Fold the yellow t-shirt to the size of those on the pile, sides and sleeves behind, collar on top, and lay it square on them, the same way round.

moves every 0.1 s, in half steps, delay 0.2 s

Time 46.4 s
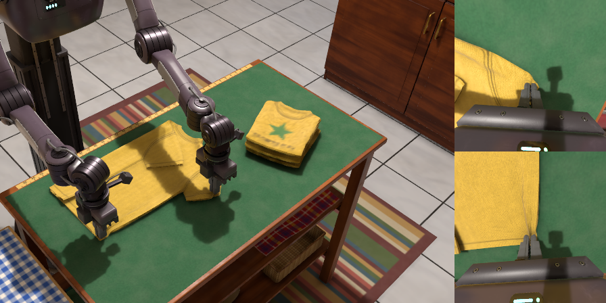C544 R434780463501600500569500428003e372728528 L505780504500600500569500428002e458713581

hold
hold
hold
L497504505
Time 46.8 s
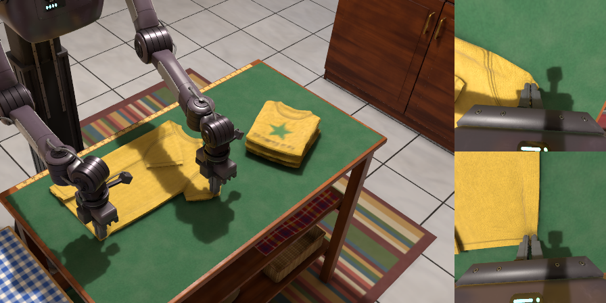C544 R434780463501600500569499428003e372728528 L505780504501600500569500428002e458713581

hold
hold
L497506505
hold
hold
L497506505501500502500
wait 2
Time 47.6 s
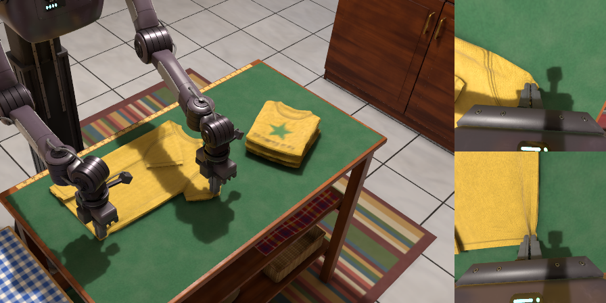C544 R434780463501600500569499428002e372728528 L505780504501600500569499428002e458713581

R496502501501500502500 L497496505
R496498501 L496484508500502500500
R494494502501502502500 L494474508500502500500
R495490504 L492470509
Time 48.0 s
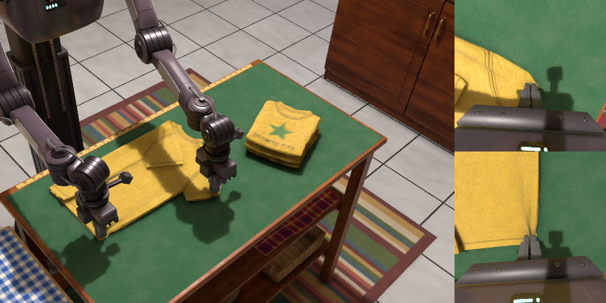C544 R434780463500600500569500428002e372728528 L505779504500600500569500428002e458713581

R496488506 L493468511
R497486505 L491466511
R497486505499500498500 L488464515499500498500
R496486506 L486464515
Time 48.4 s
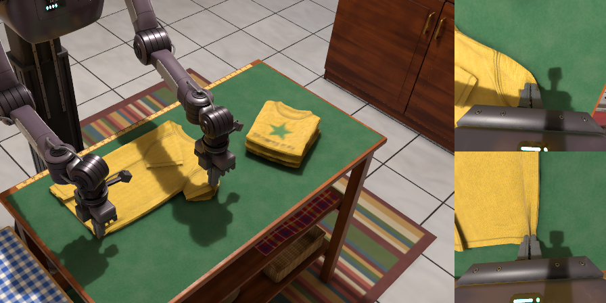C544 R433778464499600500569500427002e372729529 L504773505500600500569500427002e457716583

R494486506497500499500 L485464518497500499500
R494484506 L483464518
R494486508497498499500 L480466521499500498500
R494486508497500497500 L478468524499500496500
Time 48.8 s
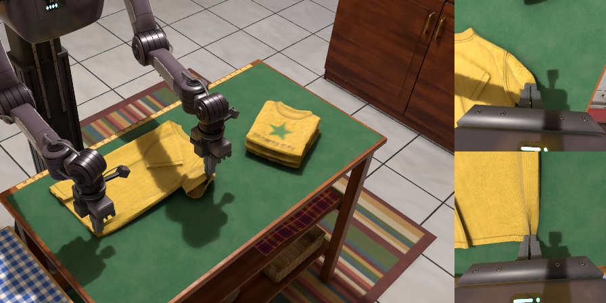C544 R432775464501600499569499427002e372729530 L501765509501600498569498427002e455719587

R490486509496500495500 L475470527497500497500
R489488512494500494500 L473470528494500496500
R491490511491500492500 L471474528491500492500
R490490509490500489500 L470478531490500489500
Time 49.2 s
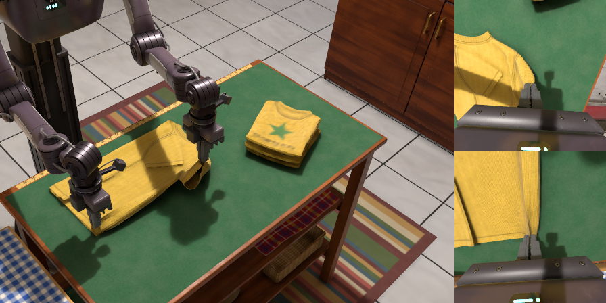C544 R431772466503600496569495428002e370730533 L496758514504600496568495427002e453724593

R489490512487500487500 L471480533487498487500
R489492512485500486500 L469484533485500486500
R487494513484500484500 L467488534485500486500
R487494513484500484500 L467490534485500486500
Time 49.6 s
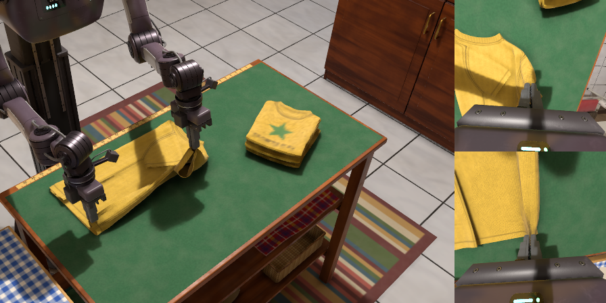C544 R429770468512599487568483428002e365733539 L490753520513598487568482429002e450729604

R489496512484500484500 L467494534485500486500
R489498510484500484500 L467500534487500485500
R489500510487500485500 L467504534487500485500
R489502512488500489500 L467506534487500487500
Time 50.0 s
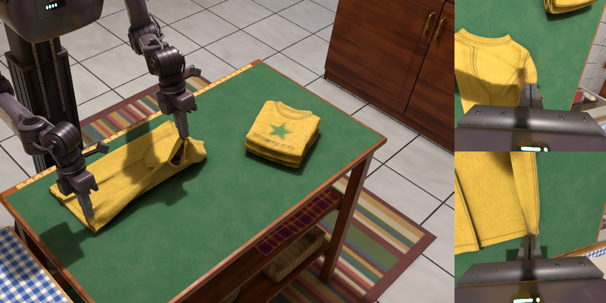C544 R426770471523594475565466432002e353734545 L483751528523594475565466432002e447733620

R489502512488500489500 L466510532489500491500
R489502512490500489500 L470514531491500490500
R490504509491500490500 L471518528491500490500
R492504509491500490500 L473520528491500490500
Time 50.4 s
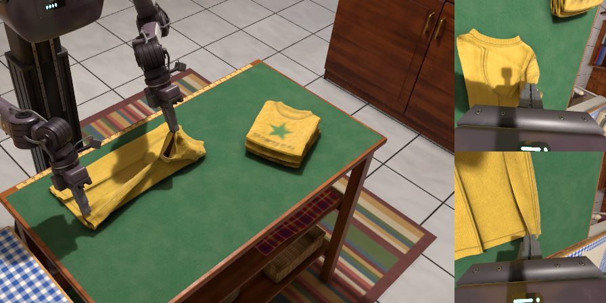C544 R424770473531589467561455435002e339733546 L475753535531589467561454436001e452731638

R492506509491498490500 L472524524491502492500
R492506509491498490500 L476524523491502492500
R492506507493500492500 L477526520491500492500
R494506506493500492500 L480528517494500494500
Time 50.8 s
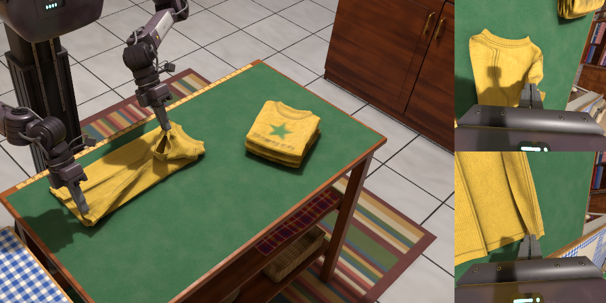C544 R422771475537584461558446439002e327730544 L470759541537584461558446439001e467722649

R496506506494500494500 L480530517494500496500e563454468
R495506504494500494500 L480530517494500496500e554460459
R494506506494500494500 L484530516496500495500
R493506504494500494500 L485528513496502495500
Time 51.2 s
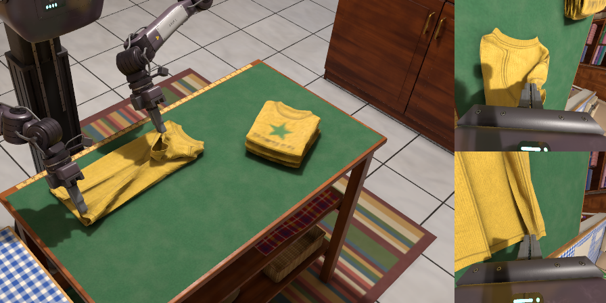C544 R421773476541580457555440442002e319727542 L466765545542580456555439443001e486709646

R497504503494500496500 L487526511496502495500
R497504503494500496500 L490524509496500495500
R499504503 L492522509497500497500
R498504501497500497500 L494518506497500497500
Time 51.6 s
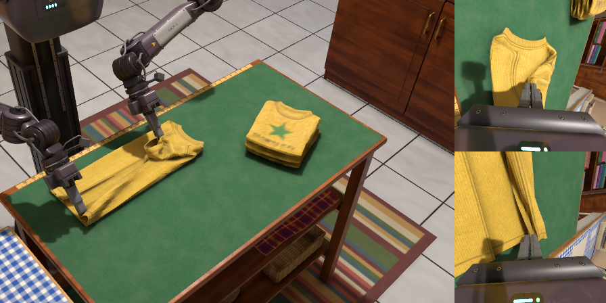C544 R421774477545576453553435445002e315725542 L465771547544576453552435445001e494703635

L495510504
hold
hold
hold
